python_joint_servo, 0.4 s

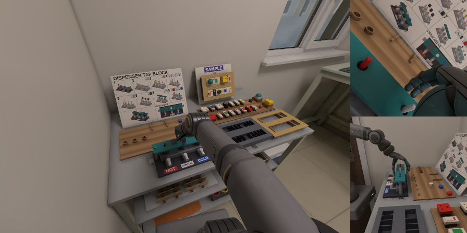R joints 5 -20 7 127 8 37 -12, 411 38 87, 0 -3 -100, 99 15 0, 62, tips 13 0 105, 18 75 106, 3 75 106. Torso joints 412. Camera 24 142 537, 77 -15 -62, -20 -98 0
arm.servo_j([0.091, -0.357, 0.121, 2.213, 0.145, 0.645, -0.207])
arm.gripper.move(0.062)
arm.move_thumb(0.013, 0.000, 0.105)
arm.move_index(0.018, 0.075, 0.106)
arm.move_middle(0.003, 0.075, 0.106)
torso.move(0.412)

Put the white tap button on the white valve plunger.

arm.servo_j([0.091, -0.369, 0.119, 2.205, 0.144, 0.665, -0.206])
arm.gripper.move(0.063)
arm.move_thumb(0.013, 0.002, 0.105)
arm.move_index(0.018, 0.077, 0.106)
arm.move_middle(0.003, 0.077, 0.106)
